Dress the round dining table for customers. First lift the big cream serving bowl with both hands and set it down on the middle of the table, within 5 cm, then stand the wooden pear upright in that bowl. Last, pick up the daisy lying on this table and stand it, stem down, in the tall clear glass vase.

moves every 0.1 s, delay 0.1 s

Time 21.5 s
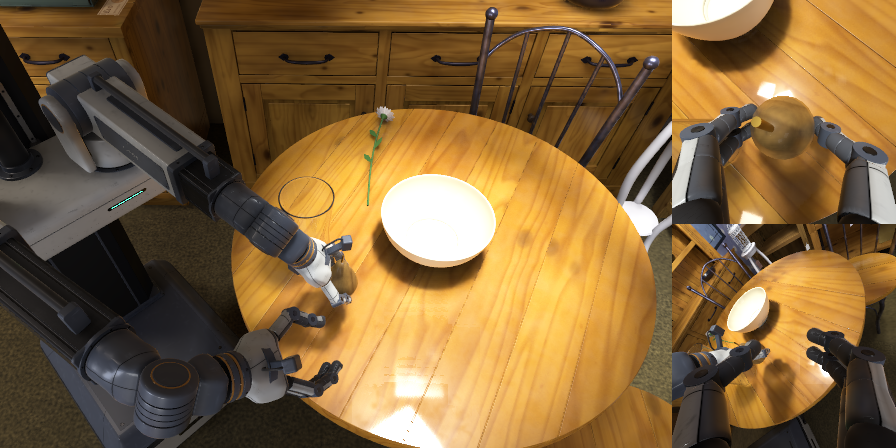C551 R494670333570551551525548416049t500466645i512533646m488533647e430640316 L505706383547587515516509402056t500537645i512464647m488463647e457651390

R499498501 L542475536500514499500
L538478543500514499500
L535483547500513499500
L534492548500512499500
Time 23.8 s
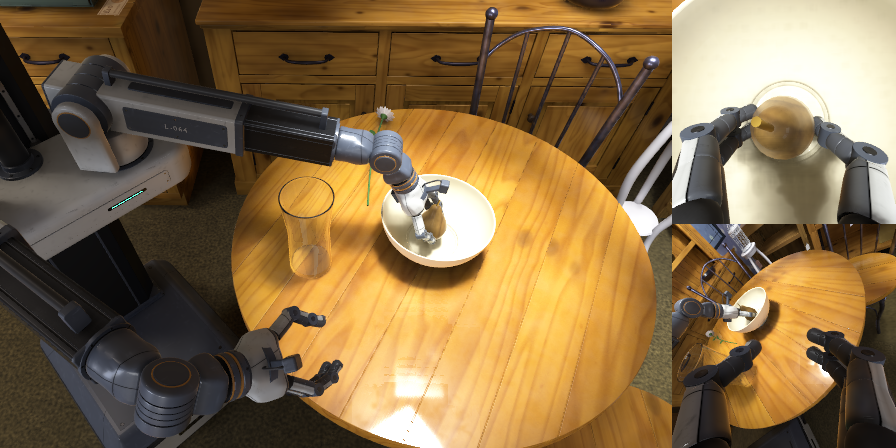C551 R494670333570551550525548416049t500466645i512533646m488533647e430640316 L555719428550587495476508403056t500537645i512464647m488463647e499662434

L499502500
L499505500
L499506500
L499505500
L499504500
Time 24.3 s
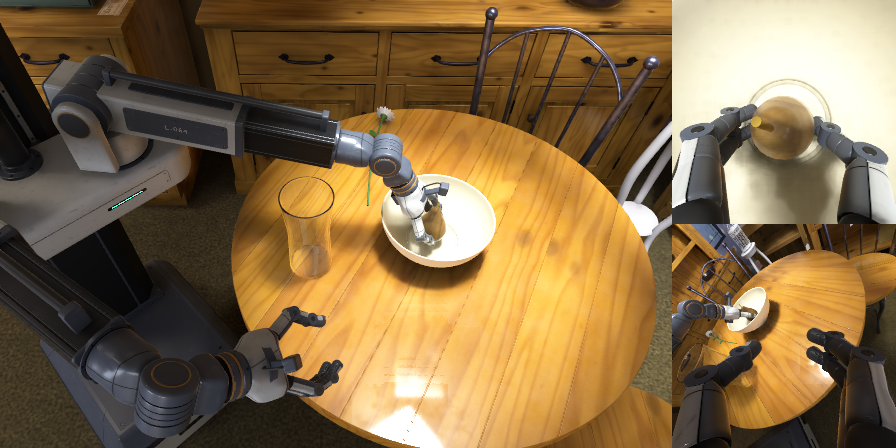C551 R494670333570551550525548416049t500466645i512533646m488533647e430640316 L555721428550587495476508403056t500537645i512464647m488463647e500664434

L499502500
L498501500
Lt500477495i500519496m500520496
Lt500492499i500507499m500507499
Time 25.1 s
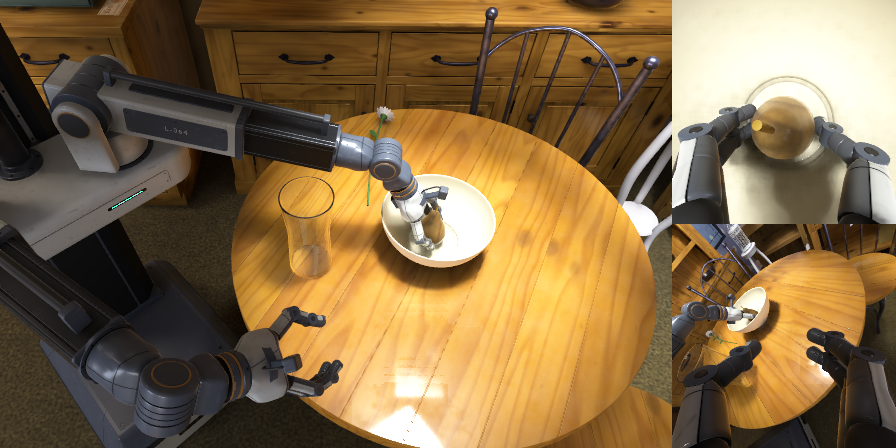C551 R494670333570551550525548416049t500466645i512533646m488533647e430640316 L555724427550587495476508403061t500540645i512462647m488461647e500666434

Lt500509500i500491500m500491500
Lt500509500m500494500
Lt500505500i500495500
Lt500501500
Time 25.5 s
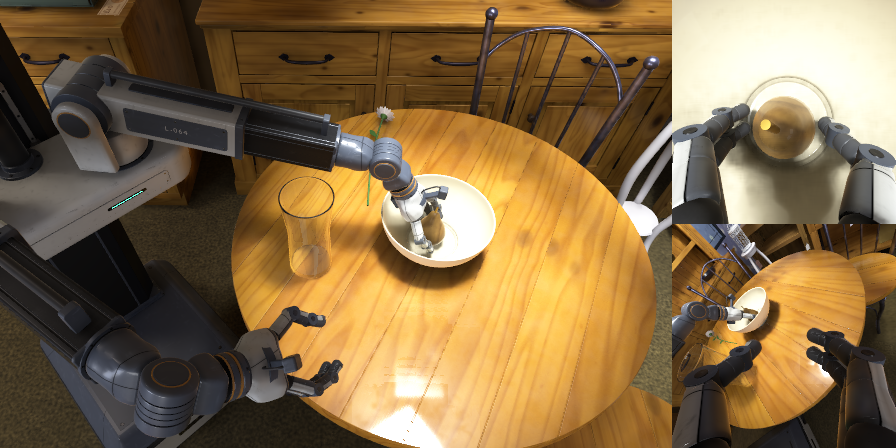C551 R494670333570551550525548416049t500466645i512533646m488533647e430640316 L555724428550587495476508403076t500547645i512455647m488454647e500666434

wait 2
L494487502t500503500i500496500m500496500
L490474504t500495500i500504500m500504500
L485460512t500487500i500512500m500512500
L483452521500501500500t500488500i500512500m500512500
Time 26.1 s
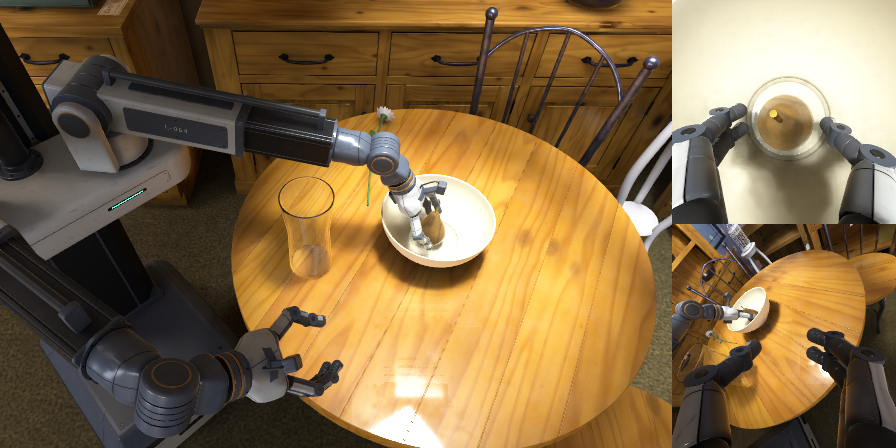C551 R494670333570551550525548416049t500466645i512533646m488533647e430640316 L553719428550587495476508403079t500549645i512452647m488453647e498662434

L482452533502504500500t500489500i500512500m500512500
L484457542504508500500t500489500i500512500m500512500
L486468547507516499500t500489500i500512500m500512500
L487480548509522498500t500488500i500513500m500513500
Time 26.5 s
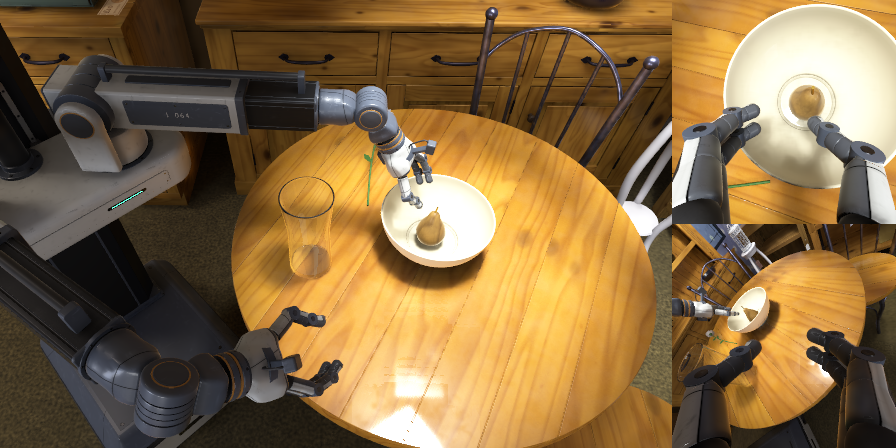C551 R494670333570551551525548416049t500466645i512533646m488533647e430640316 L547702439550587495472510404052t500535646i512466647m488466647e490646446

L488490548511525497500t500496499i500503499m500503499
L488496548512526497500t500487496i500510497m500510497
L487500548513525497500t500498500i500502500m500502500
L486504549513525496500t500491497i500508498m500508498
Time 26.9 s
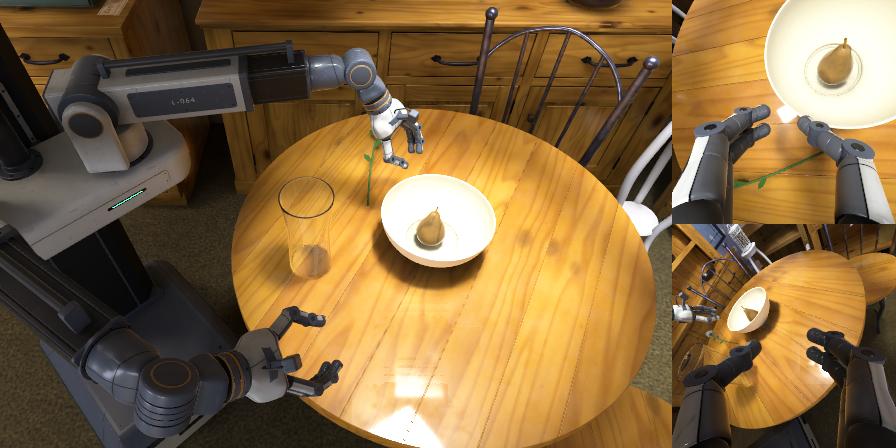C551 R494670333570551551525548416049t500466645i512533646m488533647e430640316 L542694459550586491444524420029t500524645i512477646m488477646e485642464

L485508551513525496500t500502502i500500501m500499501
L485510552514524495500t500496499i500503499m500503499
L484511552515524495500t500504502i500497501m500497501
L484512553515524495500i500498501m500498501
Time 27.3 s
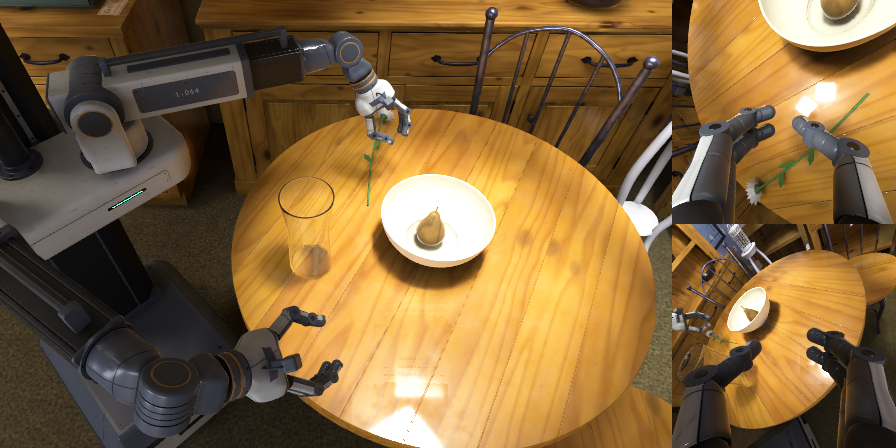C551 R494670333570551551525548416049t500466645i512533646m488533647e430640316 L536697481551585488422540451018t500518644i512483645m488483645e480645482

L484513553516524495500
L484514553517523495500
L485516551517522495500
L487516550516521495500
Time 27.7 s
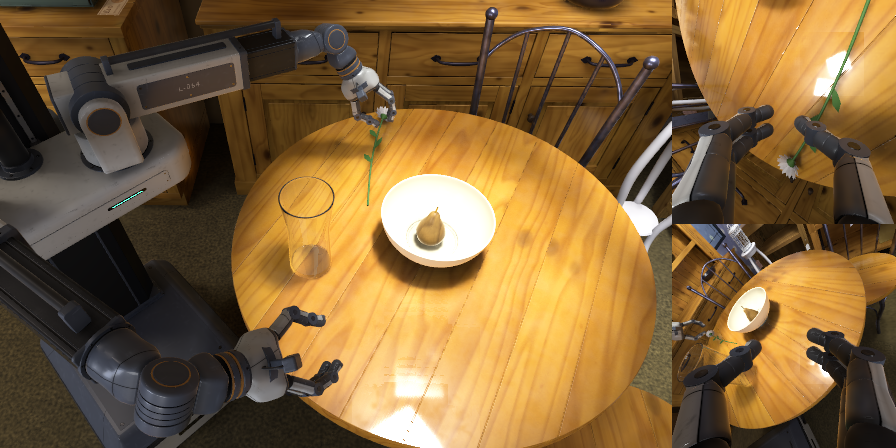C551 R494670333570551550525548416049t500466645i512533646m488533647e430640316 L530703503554584489416553491022t500520645i512481646m488481646e474651500

L489518547514517497500
L493520541510511498500
L498520528505505499500
L501518515
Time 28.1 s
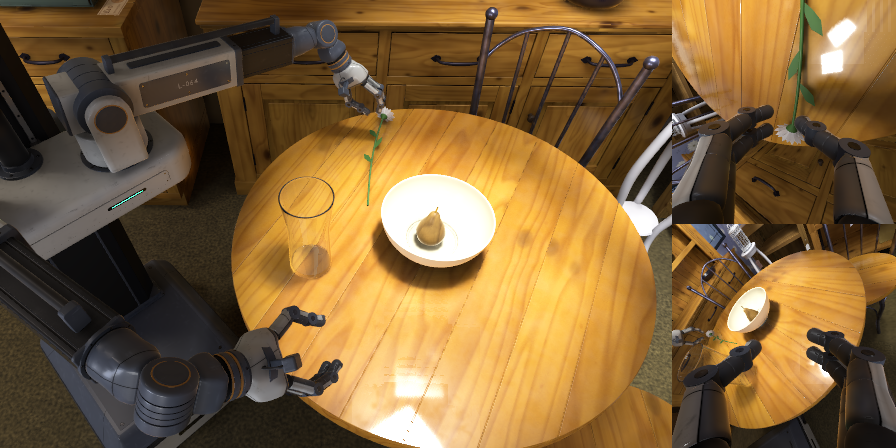C551 R494670333570551550525548416049t500466645i512533646m488533647e430640316 L525713526556583492422556527022t500520645i512481646m488481646e471659516

L501511506501500500500
hold
hold
hold
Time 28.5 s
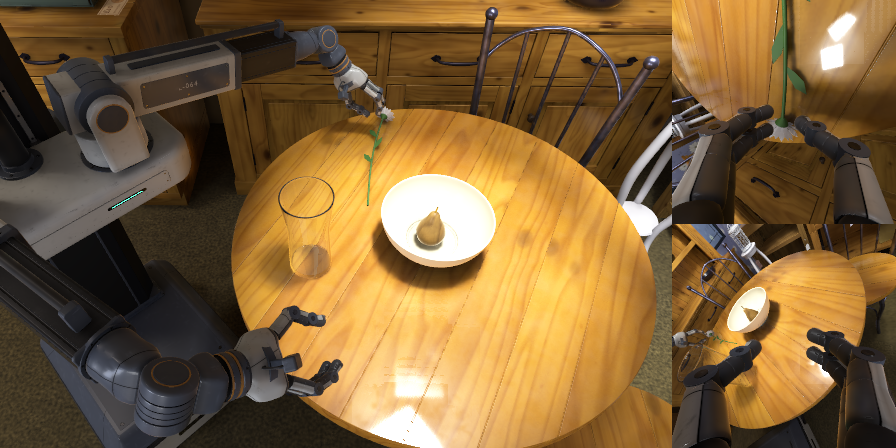C551 R494670333570551550525548416049t500466645i512533646m488533647e430640316 L525718531556583492422555529023t500520645i512481646m488481646e472663520

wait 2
L500499500
L501501499
L502503498500501500500
L502503498
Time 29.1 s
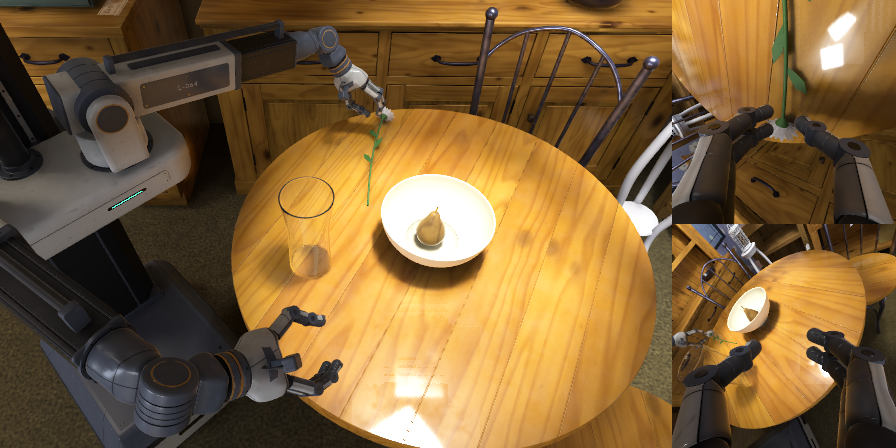C551 R494670333570551550525548416049t500466645i512533646m488533647e430640316 L526718530556583493422555529023t500520645i512481646m488481646e472663520

L502503499
L502503499
L502503498
L502503498500501499500
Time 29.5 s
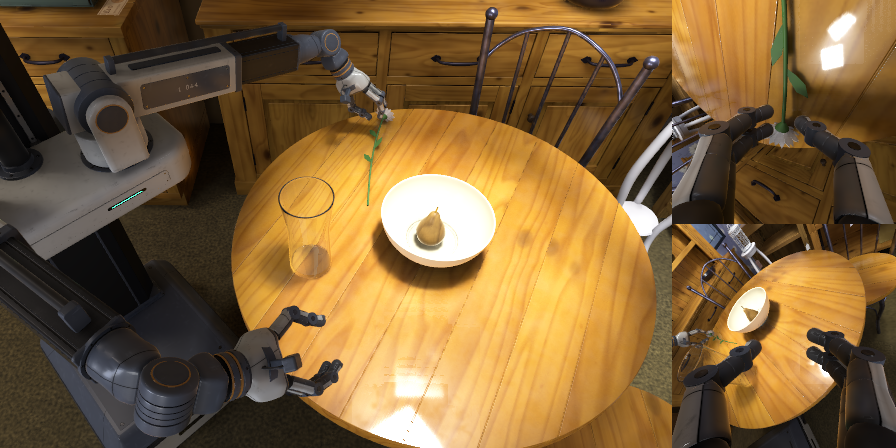C551 R494670333570551550525548416049t500466645i512533646m488533647e430640316 L527721530556583492422555530023t500520645i512481646m488481646e473665519

L502503499
L502503500
L503503500
L503503499
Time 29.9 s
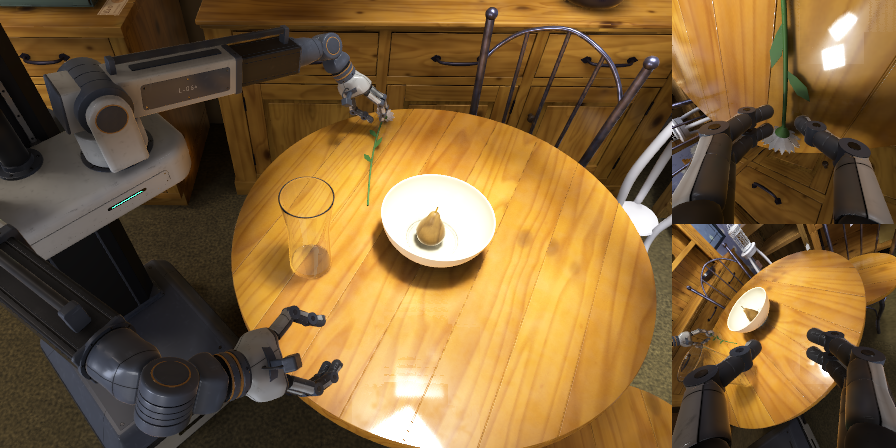C551 R494670333570551550525548416049t500466645i512533646m488533647e430640316 L528722529556582492423556531023t500520645i512481646m488481646e474667519

L502504499
L502504499
L502503499
L502502499
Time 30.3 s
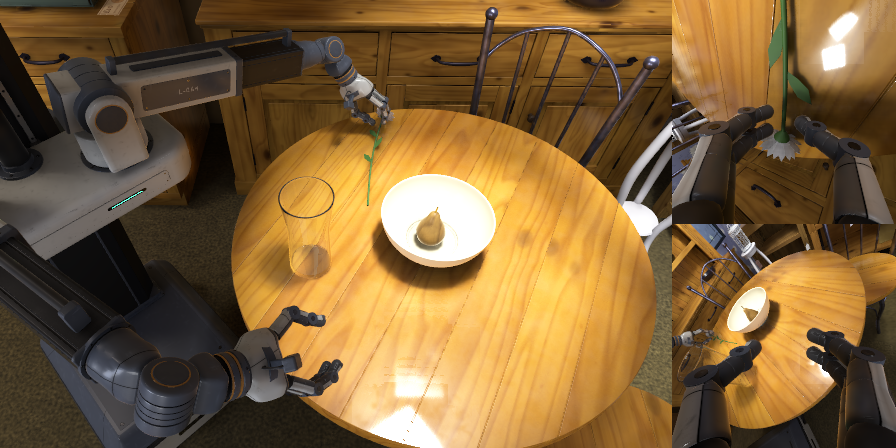C551 R494670333570551550525548416049t500466645i512533646m488533647e430640316 L530725529556582492423556531023t500520645i512481646m488481646e476669519

L502502500
L502502500
L502502499
L502502499
